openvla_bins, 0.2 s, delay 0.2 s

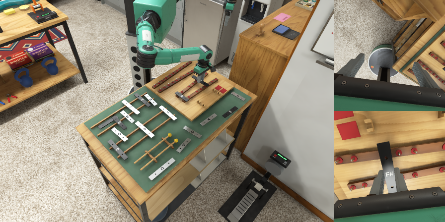R 219 -203 1461, -1 66 75, -72 52 -46, 23. L 410 -618 1516, 0 65 76, -33 72 -62, 110. Base. Camera 1054, 0 -65 -76

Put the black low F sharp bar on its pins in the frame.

129 128 128 128 128 128 34 128 128 128 128 128 128 255 128 128 128
